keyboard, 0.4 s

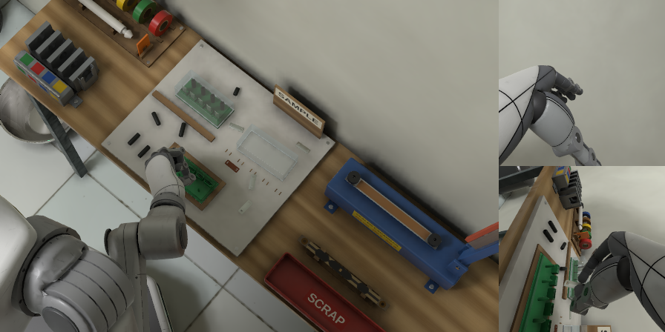R -116 1595 535, 46 73 50, -55 -21 81, 0, tips 18 40 122, 19 61 124, 7 48 70, -11 45 63. L -309 966 661, 96 28 -7, -17 33 -93, 104, tips 9 10 133, 25 -112 135, 7 -113 135, -11 -113 131. Camera 1665, 1 95 32, 100 -1 0

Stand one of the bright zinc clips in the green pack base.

R> a19 f8 w25 i3 q11 l16
